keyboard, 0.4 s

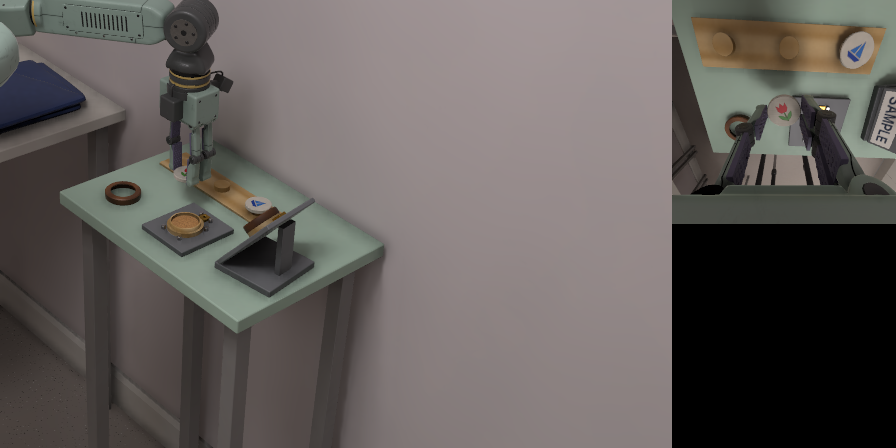R -147 933 1563, 0 100 0, 75 0 -66, 42. Camera 1008, 6 55 84, 99 -10 0

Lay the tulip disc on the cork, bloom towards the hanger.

> d5 f2 s51 e15 x4
